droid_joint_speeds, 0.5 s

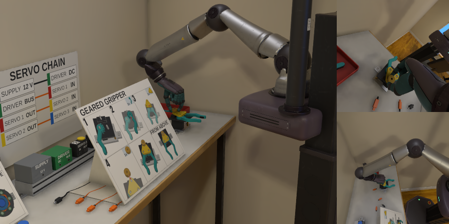R joints 3 72 29 55 141 -97 -10, 587 33 84, -1 0 -100, -81 -58 1, 10, tips 15 30 124, 16 63 125, 7 45 62, -10 43 56, -22 41 51. Torso joints 737. Base. Camera -795 1275 650, 72 -63 -30, -66 -75 -1

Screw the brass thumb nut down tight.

[-0.02, -0.21, 0.01, 0.49, -0.49, 0.37, -0.58, 0.83, -0.004, -0.043, 0.010, -0.006, 0.042, 0.011, 0.000, 0.000, 0.000, 0.000, 0.000, 0.000, 0.000, 0.000, 0.000, 0.000, 0.000, 0.000, 0.000]
